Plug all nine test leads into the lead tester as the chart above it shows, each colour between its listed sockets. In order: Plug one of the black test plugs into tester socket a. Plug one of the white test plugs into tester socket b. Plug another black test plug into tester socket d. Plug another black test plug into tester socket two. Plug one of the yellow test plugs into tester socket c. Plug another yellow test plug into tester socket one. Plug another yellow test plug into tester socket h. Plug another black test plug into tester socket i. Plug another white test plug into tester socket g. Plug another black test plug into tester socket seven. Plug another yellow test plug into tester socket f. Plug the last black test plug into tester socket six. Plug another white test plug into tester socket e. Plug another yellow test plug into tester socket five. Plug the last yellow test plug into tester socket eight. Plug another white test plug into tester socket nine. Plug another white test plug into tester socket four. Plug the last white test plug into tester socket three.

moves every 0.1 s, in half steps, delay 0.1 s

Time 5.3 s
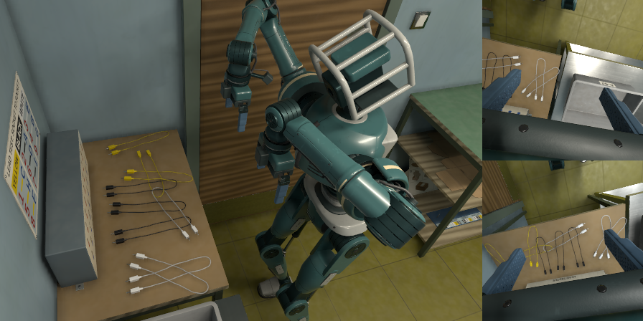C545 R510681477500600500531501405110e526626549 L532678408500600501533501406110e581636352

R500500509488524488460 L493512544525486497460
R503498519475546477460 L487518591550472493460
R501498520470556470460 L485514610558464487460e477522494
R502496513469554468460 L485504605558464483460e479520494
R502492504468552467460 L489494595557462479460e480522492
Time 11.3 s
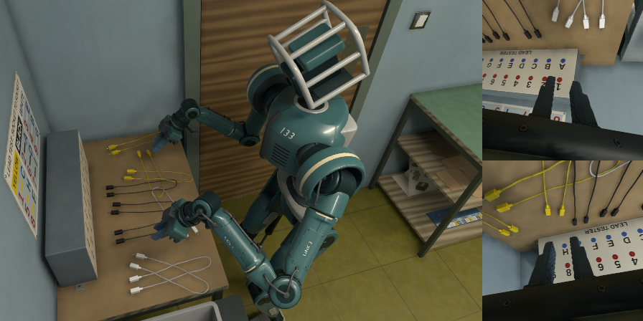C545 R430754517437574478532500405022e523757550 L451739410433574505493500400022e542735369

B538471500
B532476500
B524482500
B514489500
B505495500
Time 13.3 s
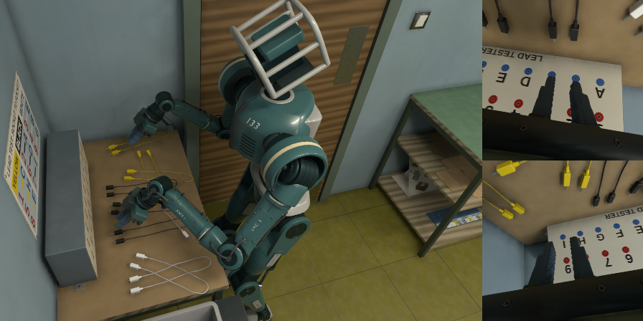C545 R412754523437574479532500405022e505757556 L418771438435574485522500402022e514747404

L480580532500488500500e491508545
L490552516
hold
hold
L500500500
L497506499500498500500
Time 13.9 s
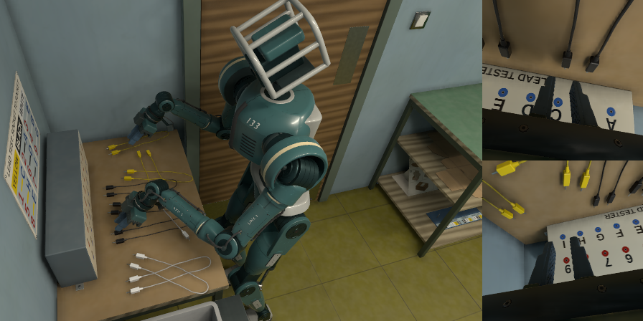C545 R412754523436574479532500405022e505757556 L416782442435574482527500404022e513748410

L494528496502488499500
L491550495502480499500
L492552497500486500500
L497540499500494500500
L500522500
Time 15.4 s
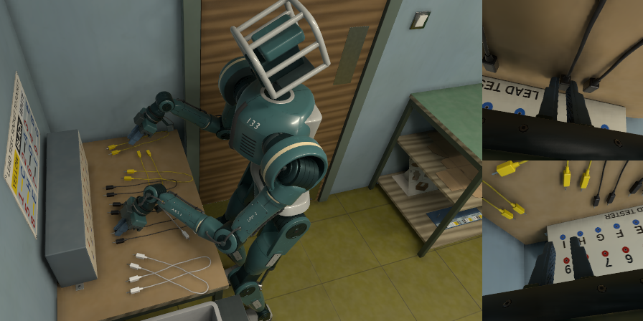C545 R412754523437574478532500405022e505758556 L414786441438574476536501407012e512749414

L517442438e513492440
L521458416500504500500
L520472410500504500500
L513484409498504501500
L501496417
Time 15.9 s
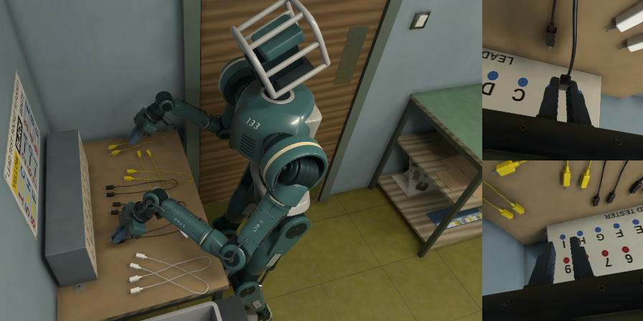C545 R412754523437574478532500405022e505757556 L419776420437574478534501406012e519747397

L482516440500502500500
L466528468
L474522488
hold
hold
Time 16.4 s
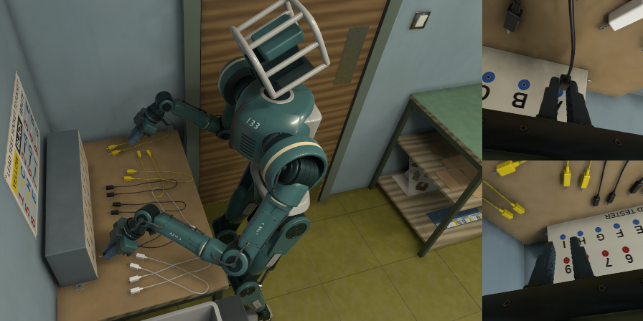C545 R412754523437574479532500405022e505757556 L414780412437574479533501405012e518745395

hold
hold
hold
L488500499
L476500496
L471500494
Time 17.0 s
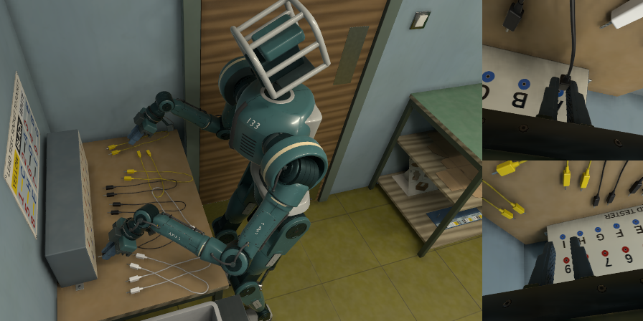C545 R412754523437574479532500405022e505757556 L412780412437574479533501405012e516745396

L474498493
L487498495
hold
hold
L496500500500500500500
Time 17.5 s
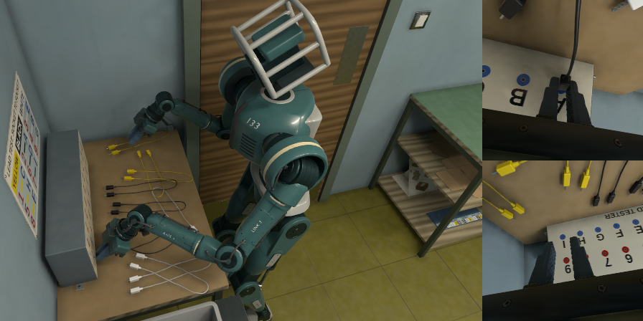C545 R412754523437574479532500405022e505757556 L409780410437574478533500406012e513743397

hold
hold
L492502497
L484502495
L473500491499500503500
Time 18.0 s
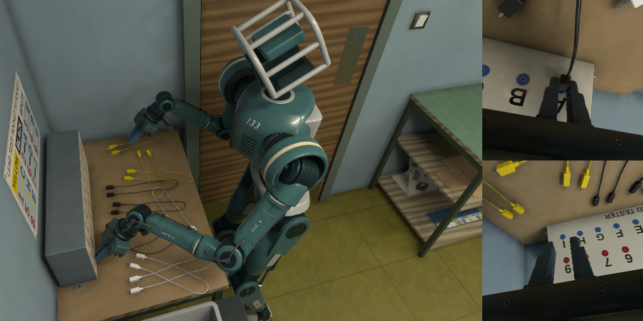C545 R412754523436574478532500405022e505757556 L408780410437575478533500406012e513743397

L465500488498500505500
L469500491
hold
hold
hold
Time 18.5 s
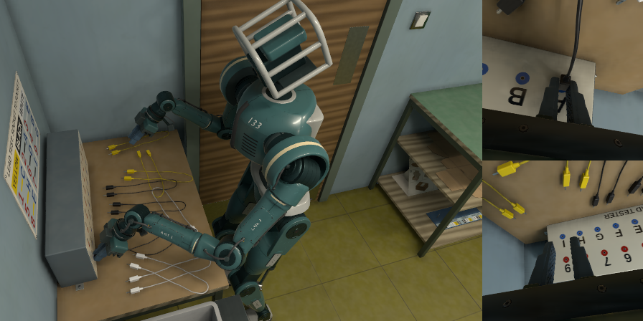C545 R413754523436574478532500405022e505757556 L407780410438575478533500406012e512743398

L487500495
L500502500499502503500e506500490
L504502503
L504502503502500499500
L501502502502500499500
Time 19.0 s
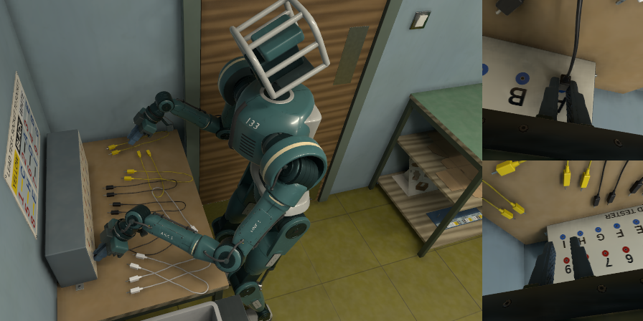C545 R412754523437574479532500405022e504757556 L407780410437574478533500406012e512743396

hold
L501502502500500500510
hold
hold
hold
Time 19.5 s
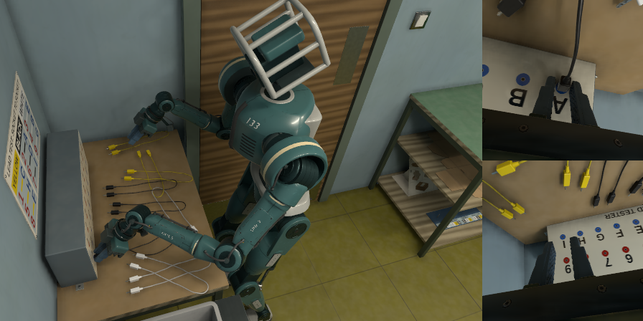C545 R412754523437574479532500405022e505757556 L407780410437574478533500406022e513743396

L503494501
L513470503
L521450506
L516460505
hold
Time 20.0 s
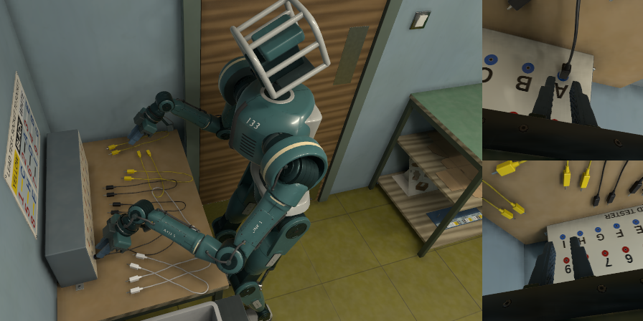C545 R412754523436574478532500405022e505757556 L411772411437574478533501406022e514743395

hold
hold
L527498509500512500500
L554496516500522500500
L566502517500528500500
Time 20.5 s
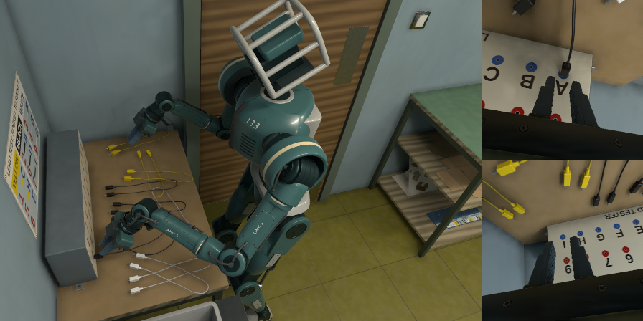C545 R412754523437574478532500405022e505757556 L416772413435574483526500403022e519744391

L559508516500532500500
L556514515500534500500
L556514515500534500500e552488452
L558512514500534500500
L555514513500532500500
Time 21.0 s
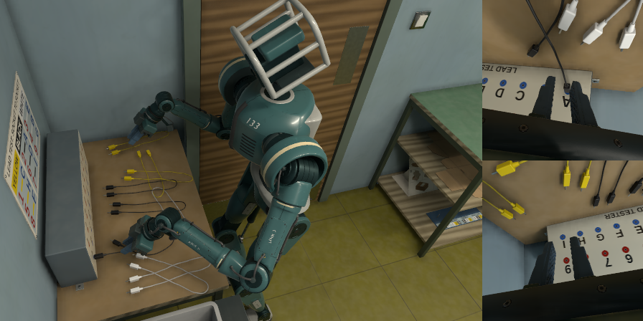C545 R412754523437574478532500405022e505758556 L432775417433574503496500400022e534742379

L548530512500528500500
L536542509500522500500
L521532506
L507512501
hold
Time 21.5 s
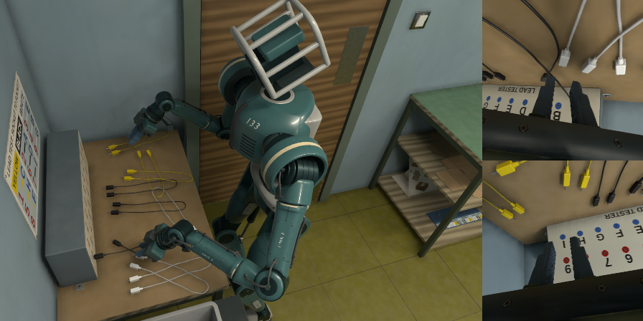C545 R412754523437574478532500405022e505758556 L440781419434574514480500402022e541741375

hold
L497522504
L495544509499496498500
L497548508
L499534503
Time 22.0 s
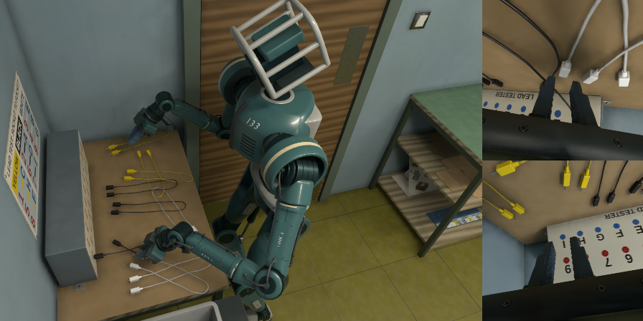C545 R412754523437574479532500405022e505758556 L439788420435575512482500402022e541743378

L501520497
hold
L500500500
L500498500500500500478
hold
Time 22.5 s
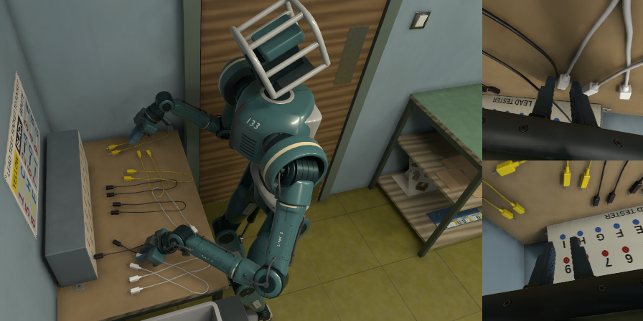C545 R412754523437574479532500405022e505758556 L439791420435575512482500402019e541744379

hold
L500500500
hold
hold
L498466501
L495434503500496500500
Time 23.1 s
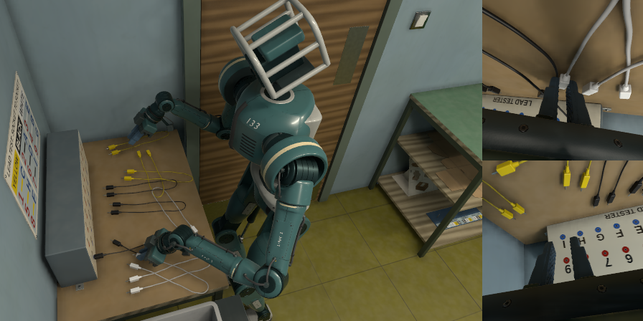C545 R412754523437574479532500405022e505758556 L439788420435575512482500402012e541743378

L478428509500484500500
L459448516500474500500
L447466519500468500500
L447480519500466500500
L447484519500464500500
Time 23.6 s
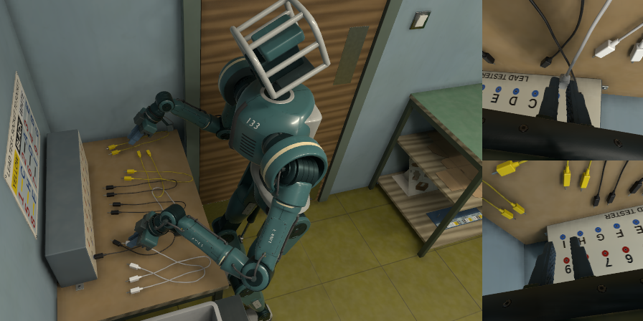C545 R412754523437574479532500405022e505758556 L429776423434575497505500400012e529747388

L447488519498464501500e437506562
L444494517500466500500
L438504510500470500500
L442518500500482500500
L452530492
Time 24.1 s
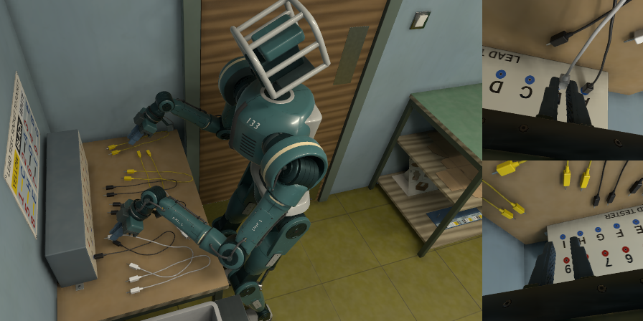C545 R412754523437574479532500405022e505757556 L414776427437575479532500405012e513746403

L473524491
hold
L500500500500500500500
hold
L499500498
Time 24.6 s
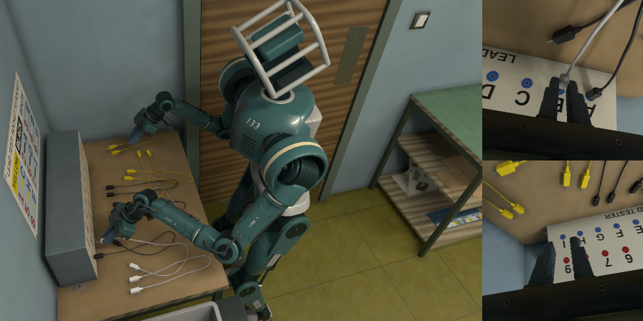C545 R412754523437574479532500405022e505757556 L410778426437575478532500405012e511746405

L494502496
L486500494
L479500494
L477500494
L485498496
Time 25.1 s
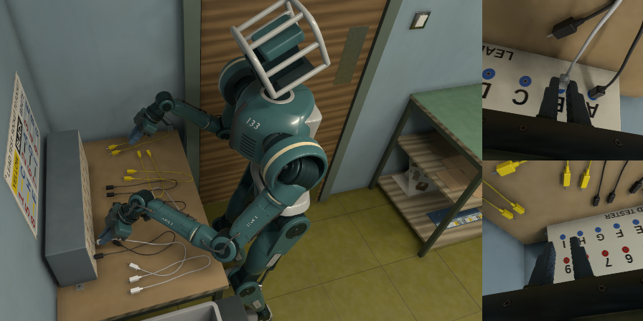C545 R412754523436574478532500405022e505757556 L407778424438575478532499405012e509744405

L489500496
hold
hold
L492500497
L484500495
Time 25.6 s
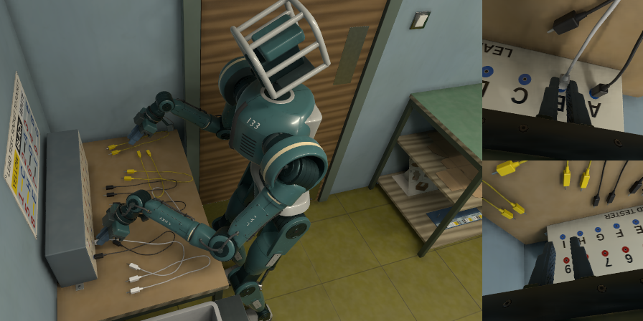C545 R412754523436574478532500405022e505757556 L406778424438575478532499405012e508743406

L473500491500500504500
L465500488499500507500
L471498490
hold
hold
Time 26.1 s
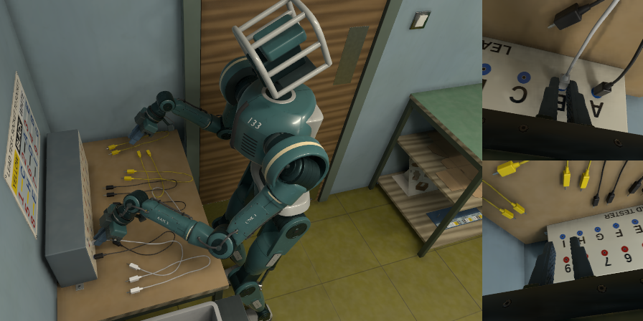C545 R412754523436574478532500405022e505757556 L404779423438575478533500405012e506742407

hold
L489500496498502505500
L500502500499502503500
L503502501
hold
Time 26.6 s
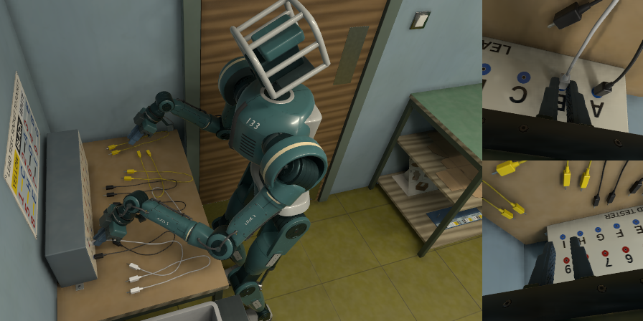C545 R412754523437574479532500405022e504757556 L404779423437575478532500405012e507743406

hold
hold
L503502501500500500510
hold
L500498500
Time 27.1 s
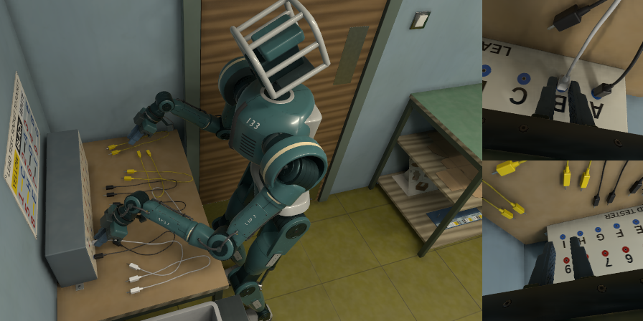C545 R412754523437574479532500405022e505757556 L404779424437574478532499405022e508743406

hold
L500494500
L511472504
L521450506
L516460505
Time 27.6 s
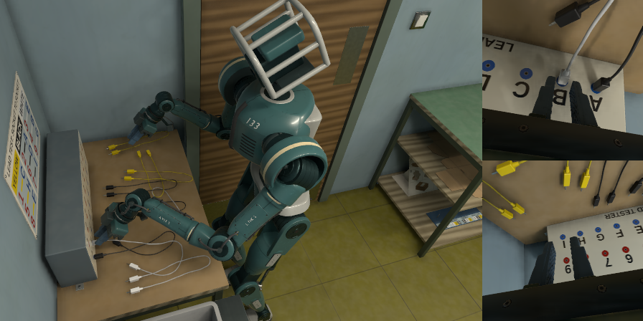C545 R412754523437574478532500405022e505757556 L406773424437574478532500405022e508743405

hold
hold
L500500500
hold
L501500506e498496496
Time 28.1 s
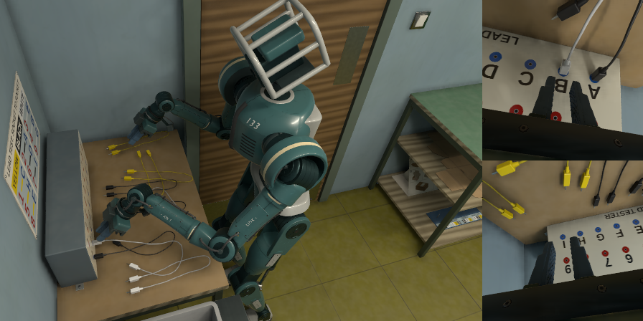C545 R412754523437574479532500405022e505757556 L407771424437574478532500405022e508743405

L510500538500506500500
L516500573500514500500
L512508597500518500500
L502514604500520500500
L497520608502520499500
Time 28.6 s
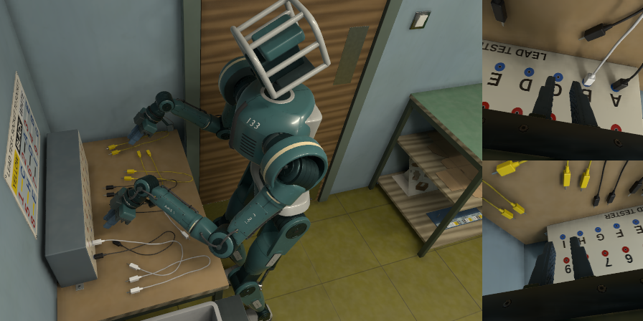C545 R412754523437574479532500405022e505757556 L409773443435574486521500402022e507744411

L496520605502520499500
L497534589500518500500
L497544566501514502500e494500529
L500534536
hold
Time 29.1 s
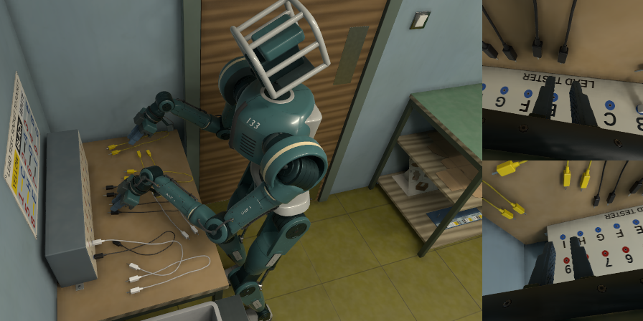C545 R412754523437574479532500405022e505757556 L408781463433574495508500400022e505744421

L501502502500502500500
hold
hold
L493528499500492500500
L486554498499486498500
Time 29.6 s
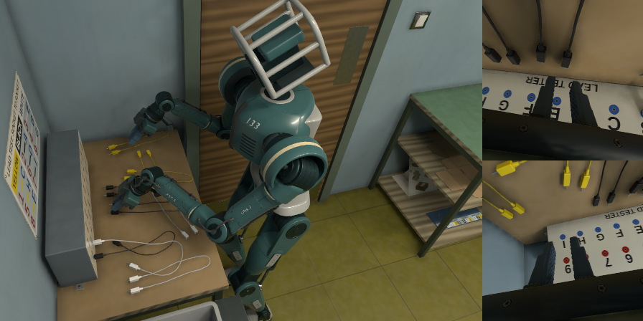C545 R412754523436574479532500405022e505757556 L408783463433574494509500400022e505744422

L489556501499490498500
L496540500
L500524500
L500508500
hold
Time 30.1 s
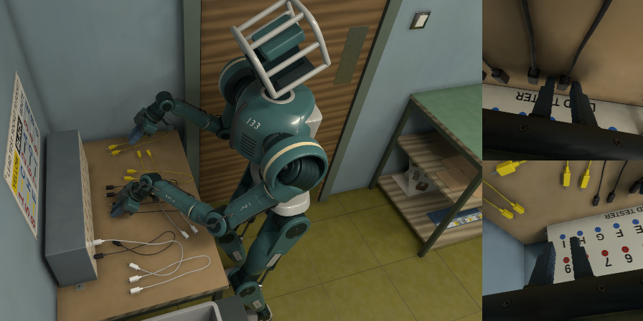C545 R412754523436574479532500405022e505757556 L406791463433574491513500401022e505744427

L500508500502500499478
hold
hold
hold
hold
hold
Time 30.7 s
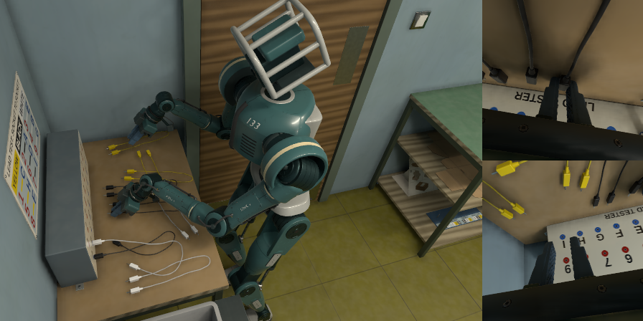C545 R412754523436574479532500405022e505757556 L406791463433574491513500401012e505744426

hold
hold
L501476502
L501444497501498497500
L499424480500488500500
L499432462500480500500e488490486
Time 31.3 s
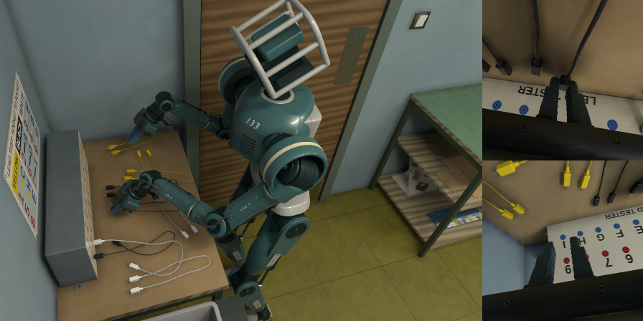C545 R412754523437574478532500405022e505757556 L406784463434575490515500401012e504744425

L491454451500474500500e485488487
L482478449500474500500e483486497
L472506460500484500500
L466524477500494500500
L477522489
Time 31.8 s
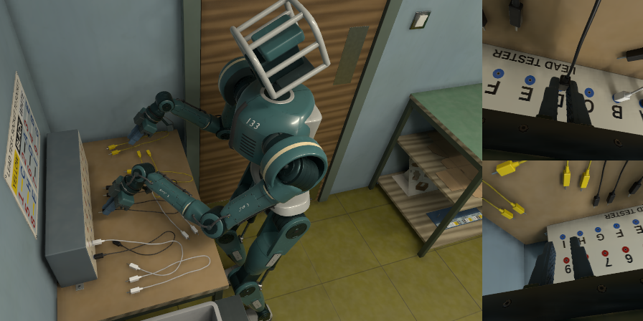C545 R412754523436574479532500405022e505758556 L402778451437575479533500405012e500740424

hold
hold
L500500500
L498500501
L494500501
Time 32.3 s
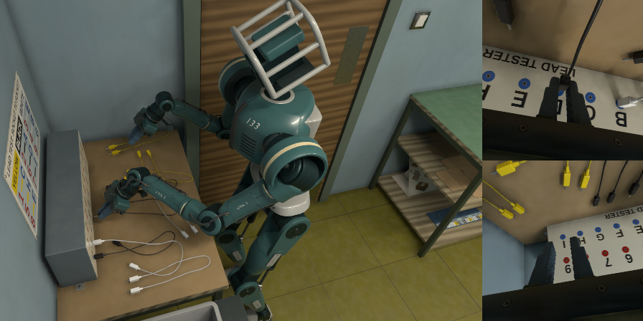C545 R412754523437574479532500405022e505758556 L400779451437574478533500406012e499740425

L489498501
L486498498
L484498495
L480500492
L476500492
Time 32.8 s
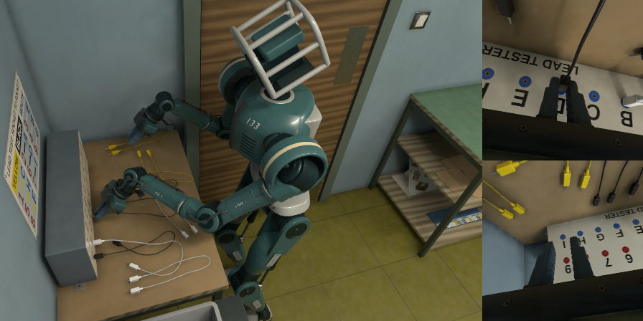C545 R412754523437574479532500405022e505758556 L397779450437575478533500406012e497737426

L469498491499500503500
L466498490498500505500
L471498490
hold
hold
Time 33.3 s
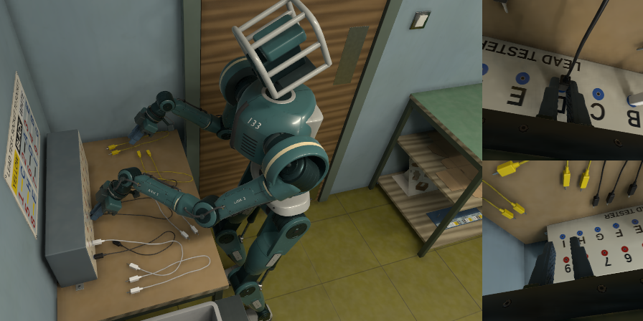C545 R412754523436574478532500405022e505758556 L394779449438575478533500406012e495735428

L489500496500502504500
L498500501501502502500
L501500502
L501500502
hold
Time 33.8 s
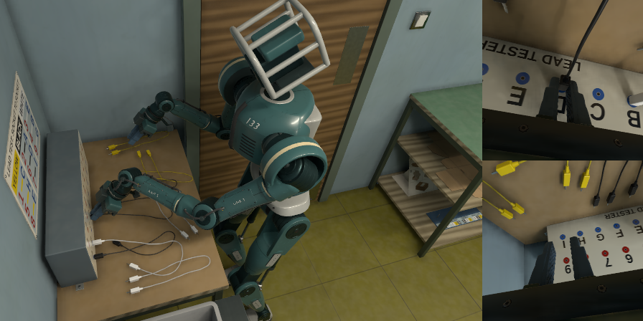C545 R412754523437574479532500405022e504758556 L394779449437575478533500406012e495736427

hold
L501500502500500500510
hold
hold
hold
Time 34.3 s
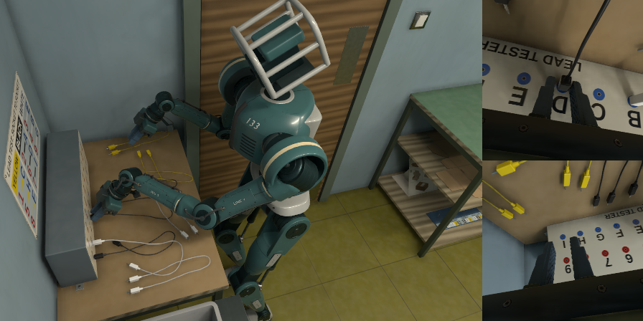C545 R412754523436574479532500405022e505758556 L394779449437574478533500405022e495736427

L505486502
L516458505
L519452506
L511474504
L503494501
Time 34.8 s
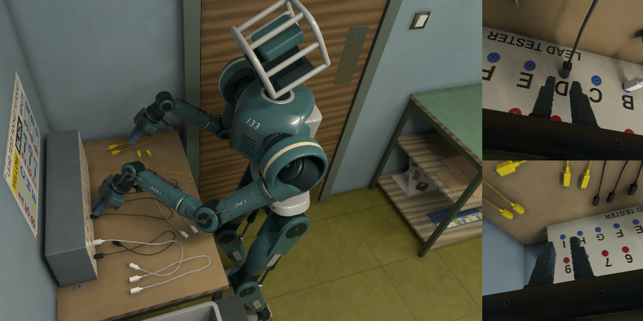C545 R412754523436574478532500405022e505758556 L397772450437574478533500405022e497737425

hold
hold
L524482481500520500500e522516449
L549466465500542500500e545530402
L559470447498556501500
L554488442498564501500
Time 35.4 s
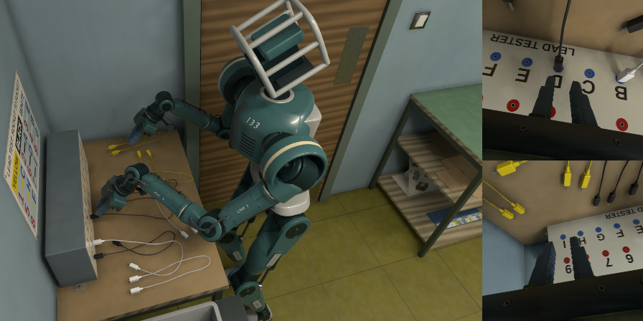C545 R412754523437574478532500405022e505757556 L403768446434575491514500401022e504741409

L551518440498566501500
L551544440500564500500
L543566448501552502500
L532570460501538502500
L516548479500520500500
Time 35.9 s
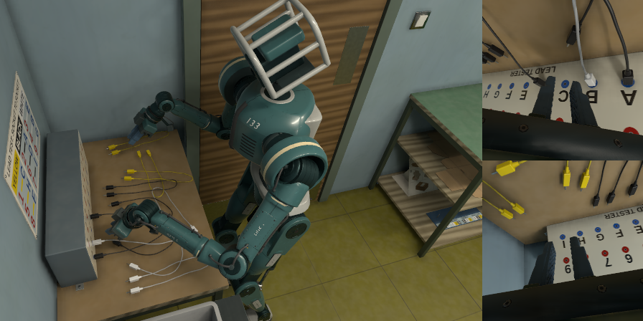C545 R412754523437574478532500405022e505757556 L416777431438574525462499408022e519741386

L505518493
L500502500500502500500
hold
hold
L500494509500486500500
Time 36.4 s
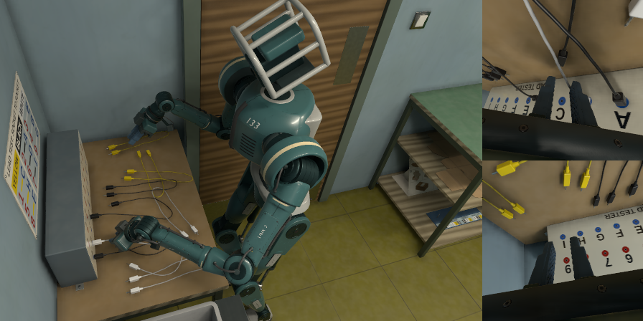C545 R412754523437574479532500405022e505757556 L417781429440574529456500410022e520740385

L498486519500472500500
L498488523502464499500
L496496520501464497500
L495502518499464498500
L496508515500466500500
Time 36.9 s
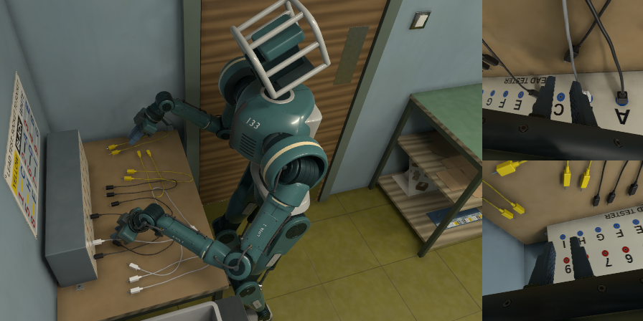C545 R412754523437574479532500405022e505757556 L416779434435575513481500402022e519746395

L497520513500472500500
L499532507500478500511
L499530494
L499524480
L499520476
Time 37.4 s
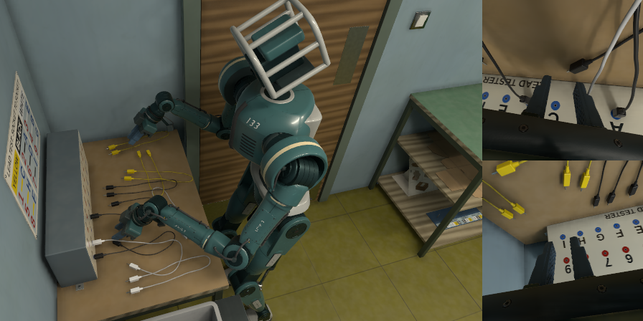C545 R412754523437574479532500405022e505757556 L416785435433574500500500400033e520749402

L500522482500500500500
L500528491
L501530497
L500520500
hold
